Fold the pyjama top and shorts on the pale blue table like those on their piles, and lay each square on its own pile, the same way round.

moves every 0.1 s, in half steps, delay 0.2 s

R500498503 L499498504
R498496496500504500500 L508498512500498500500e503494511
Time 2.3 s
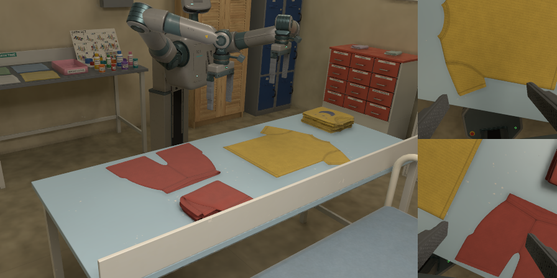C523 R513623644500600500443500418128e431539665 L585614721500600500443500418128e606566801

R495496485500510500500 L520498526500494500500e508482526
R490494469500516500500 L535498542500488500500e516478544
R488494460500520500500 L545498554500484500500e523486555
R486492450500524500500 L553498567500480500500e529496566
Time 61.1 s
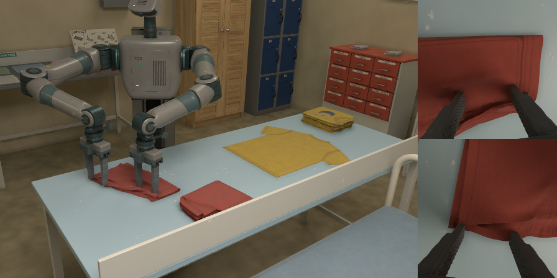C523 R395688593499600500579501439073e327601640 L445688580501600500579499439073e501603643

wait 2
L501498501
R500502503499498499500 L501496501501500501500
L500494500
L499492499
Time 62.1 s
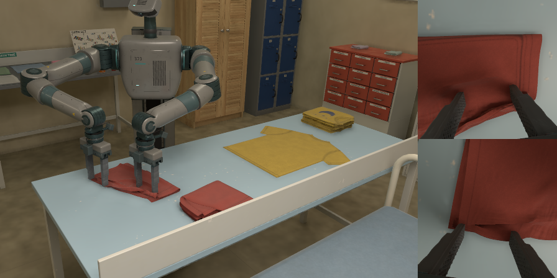C523 R395688593499600500579501439073e327601640 L445687580500600501579500439073e500603643

L489490488
L488492486
R501502501 L488496484
L488498484
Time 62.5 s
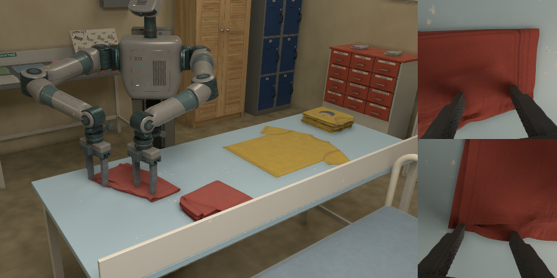C523 R395688593499600500579501439073e327601640 L443686578500600501579500439073e497603642

L488502484
L488502486
L489504488
L491506489
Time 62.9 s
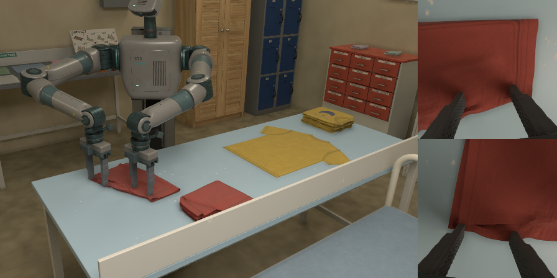C523 R395688593499600501579501439074e327601640 L441686575500600501579500439073e492603642

L492508490
L495508493
L496506496
L499506499
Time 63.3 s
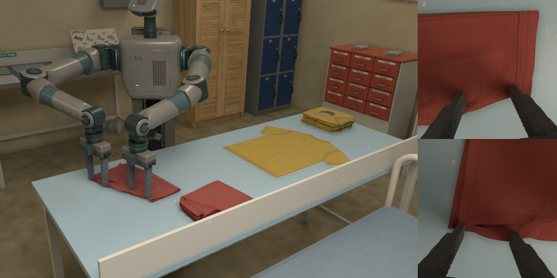C523 R395688593499600501579501439074e327601640 L440687573500600501579500439073e487604642

L500504500
hold
hold
hold
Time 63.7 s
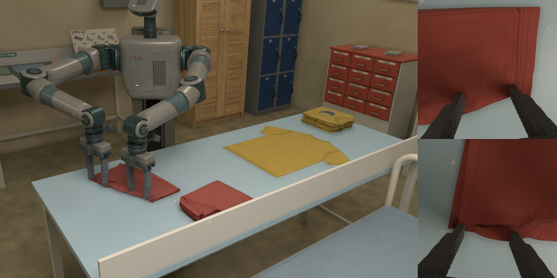C523 R395688593499600500579501439074e327601640 L439688572500600501579500439073e485605642

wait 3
L502482507496502504497
L503466511493502507500
L505456518489502509500
L506456527489500509500
R500504503 L500464535486500512500
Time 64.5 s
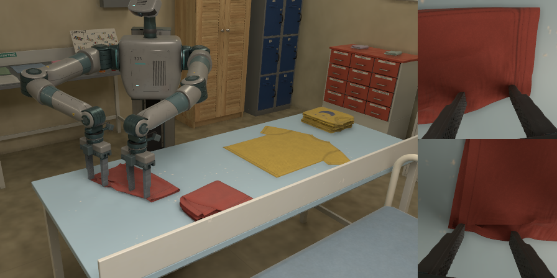C523 R395688593499600501579501439073e327601640 L439686572499600499579500439070e488604642

L497472545485500514495
L490478559481502515500
R501502501 L485480570481502515497
L476484581481502518500
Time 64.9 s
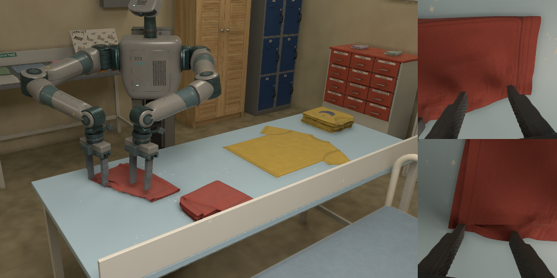C523 R395688593499600500579501439073e327601640 L439681577493599492579500438065e502600643

L469486585481502518500
R499504501 L460490583481502518500
L453492576482502516496
L444496568485502514500
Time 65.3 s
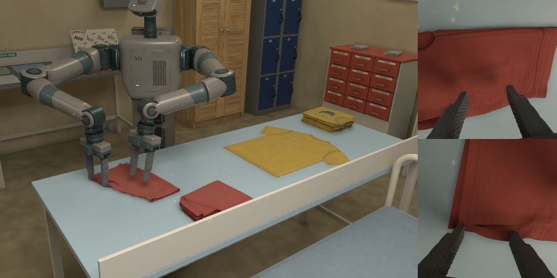C523 R395688593499600500579501439074e327601640 L436678588485597481578500438062e517598646

L434502561488502511500
L424508561490500508500
L416514564493500507496
R501504501 L416518564495500506500e450522487
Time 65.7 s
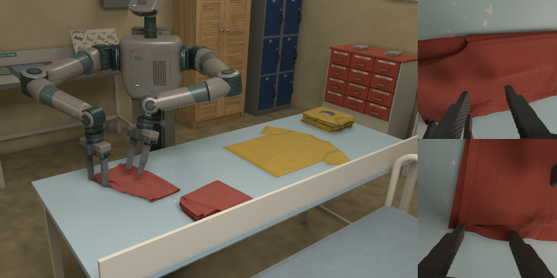C523 R395688593499600500579501439073e327601640 L429677598478593473578500437058e522599647

L422522559492500506500e451524488
L435522549492500506500
L451522537492500506500
L470520521
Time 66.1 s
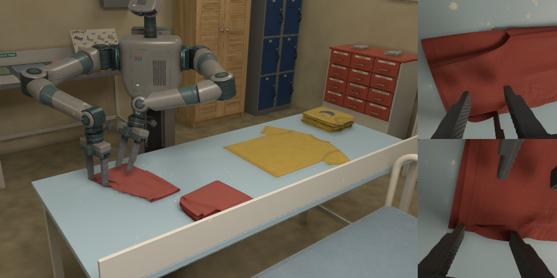C523 R395688593499600501579501439074e327601640 L416680608474592469578500437054e515602645

L485518511
L493518505
L496516502
hold
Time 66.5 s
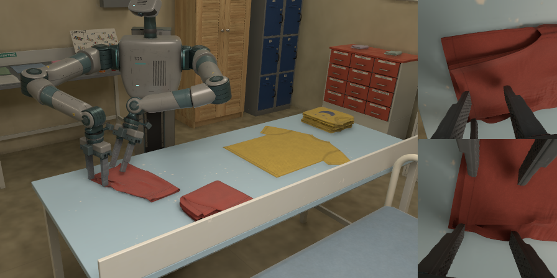C523 R395688593499600501579501439074e327602640 L410684612472590466578500437054e511605645

hold
hold
hold
hold
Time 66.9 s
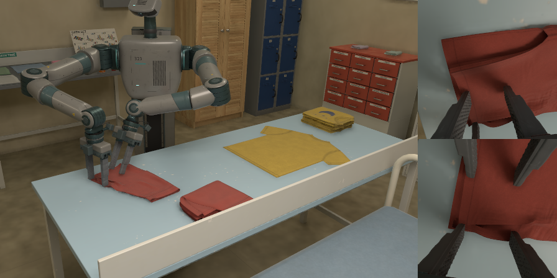C523 R395688593499600501579501439074e327602640 L409686612472590466578500437054e510607645

hold
L501498499
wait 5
L501500501
L501502501
hold
L501502501
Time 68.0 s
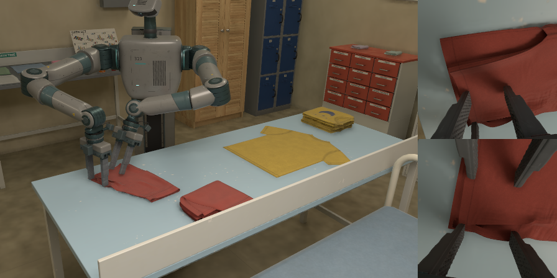C523 R395688593499600501579501439074e327602640 L409686612472590466578500437054e510607645

L501502501
L502502504
L505502507500502500500
L508502510500504500500
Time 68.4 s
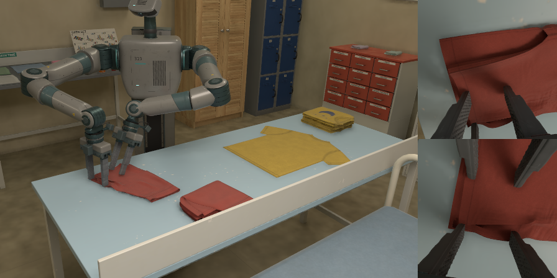C523 R395688593499600501579501439074e327602640 L409686612472590466578500437054e510608645

L509502511500506500500
L511502512500508500500
L511500512500508500500
L511500512
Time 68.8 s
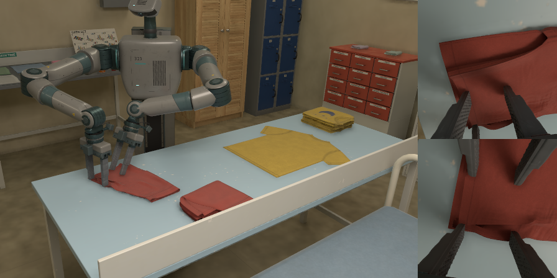C523 R395688593499600501579501439074e327602640 L410687613472590466577500436054e511608645

L511500512500506500500
L511500512500506500500
L511500512500506500500
L511500512500506500500
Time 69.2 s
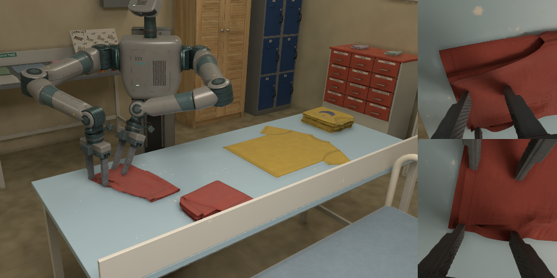C523 R395688593499600501579501439074e327602640 L411687614470590467574500433054e513608645

L511502512500508500500
L509502511
L511500512500506500500
L511500512500506500500
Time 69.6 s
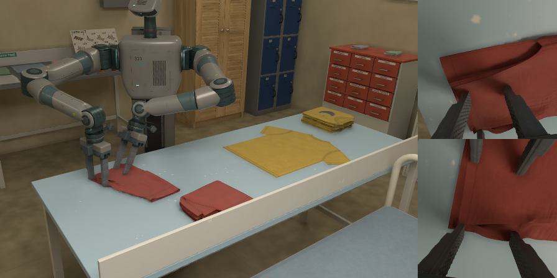C523 R395688593499600501579501439074e327602640 L412687616469590468572500430054e516608646

L511500512500508500500
L509500511
hold
hold
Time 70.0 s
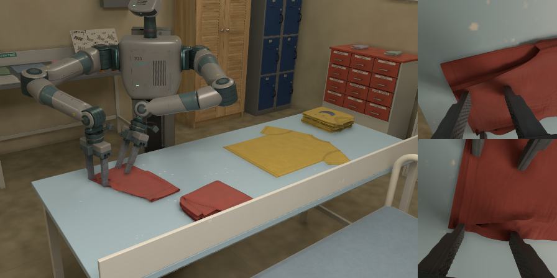C523 R395688593499600501579501439073e327602640 L414687617468589469569500428054e518608647

hold
L501500501501500499500
hold
hold
hold
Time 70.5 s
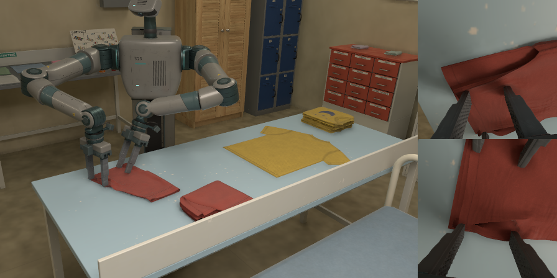C523 R395688593499600501579501439073e327602640 L414687618467589470568500427054e519608647

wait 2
R501494501
R499488501
R499480501
R499474501
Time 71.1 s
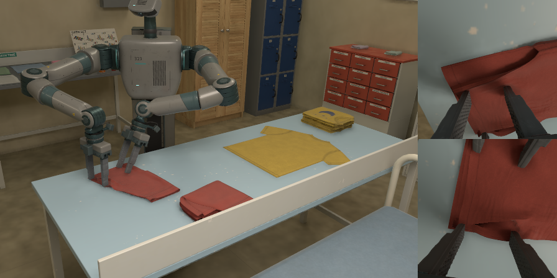C523 R395688593499600501579501439073e327601640 L414687618467590470568500427054e519607647

R501470501
R503472503
R503480503
hold
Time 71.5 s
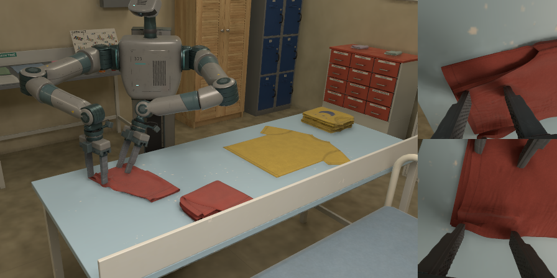C523 R395685593499600500579501439073e326600640 L414687618468590470568500427054e519607647

L500500503
hold
hold
R501496501500500500497
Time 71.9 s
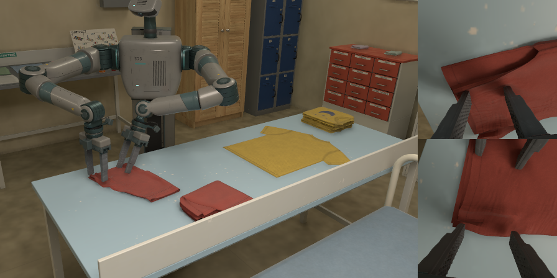C523 R395683593499600500579500439073e326599640 L414687618468590470568500427054e519607647

R501488501500500500497 L501490501
R501476501 L501480501
R500468503 L501470501
R500462503500502500500 L500464503500502500500
R499460507500512500500 L502460507503508494500
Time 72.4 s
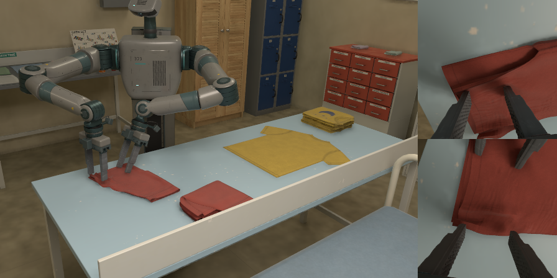C523 R395682593499600500579500439070e326598640 L415686618468590470568500427054e519607647

R498460514501524499496 L502458513508518488500
R493458526501534499500 L504454520510524482500
R488458540503538497500e472478513 L504454528512528481500e483458492
R483458555503540497500 L505452537512530478500
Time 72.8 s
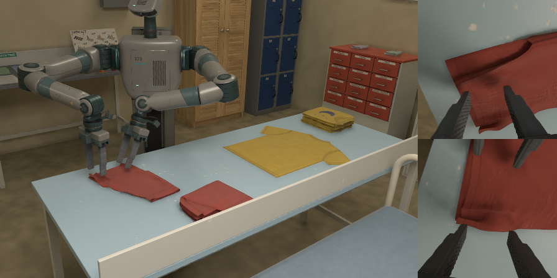C523 R395676594500600500576500435066e325596640 L415681619469591472566499424054e518602646

R478456566503540497496 L507450544512530478503e471436493
R473456581503540497500 L508446551512530478500
R468454592503540497500 L509444559513530479500
R464454605503540497500 L511444566513530479500
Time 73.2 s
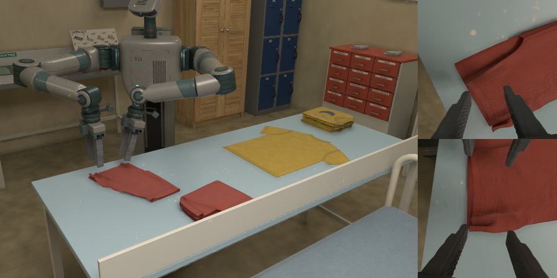C523 R393670601501600501561500421062e319592643 L415674623476595482553498415057e515594645

R462452614503540497497 L509440570513530479503
R458452624503540497500e422476556 L510438576512530478500
R457452625503538497500e425472559 L510438576512528478500
R468466598503528497500e446480545 L509454559509520484500
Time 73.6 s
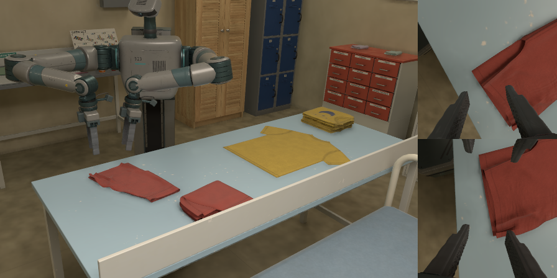C523 R388663615504600501543499410059e308589650 L417666632484598491539498408060e511584645

R480480560503516500500e469492526
hold
hold
hold
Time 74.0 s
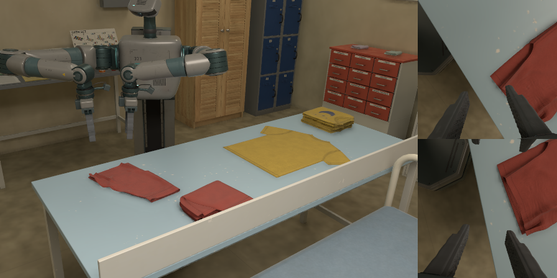C523 R382657632506600500527499404059e298585658 L418658642493600498527500404060e507577645

hold
hold
hold
hold
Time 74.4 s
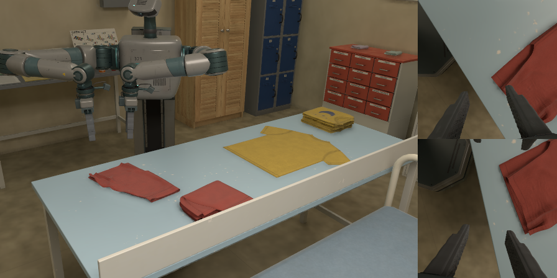C523 R382657632505600501526500403059e298585658 L418658642493600498526500404060e506576645

L502498504
hold
hold
hold
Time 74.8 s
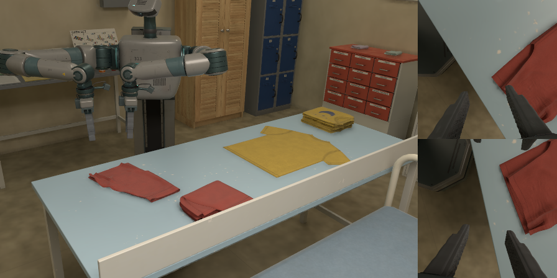C523 R382657632505600502526500404059e298585658 L418658642493600498526500404060e506576645

L501498501
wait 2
B501497503
B505490513
R501498501 B511479528
B517469543
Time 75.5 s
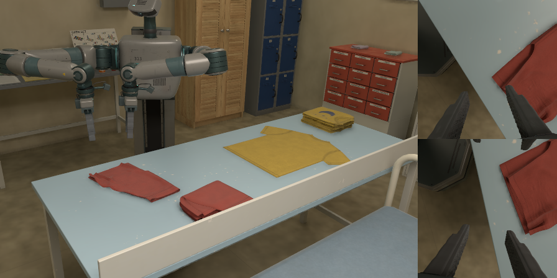C523 R382657632505600502526500404059e298585658 L418657642493600498526500404060e506576645

B522459556
B526452565
B529447572
B531446575
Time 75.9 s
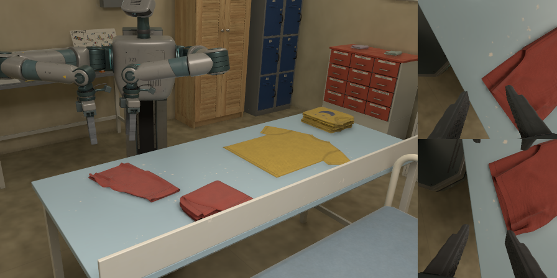C523 R386657620505600502537500407059e300586636 L421657634493600497537500407060e508577647

B531446576
B530448573
B527453567
B523460557
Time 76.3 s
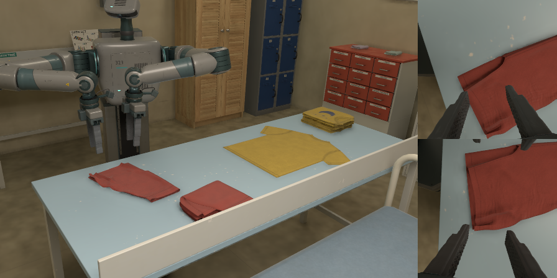C523 R396657599504600503556500417059e309585597 L427658620494600496556500417060e510577651

B517468545
B512477531
B506489516
hold
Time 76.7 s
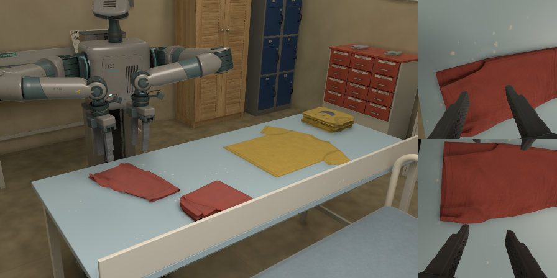C523 R408657584503600504569500428059e323585567 L435658610495600496569500428060e511576655

hold
hold
hold
hold
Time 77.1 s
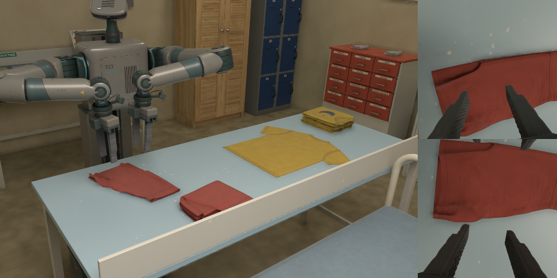C523 R410657582503600504571500430059e325585563 L437657609495600495571500430060e512576656

hold
hold
hold
R500514506 L500514503
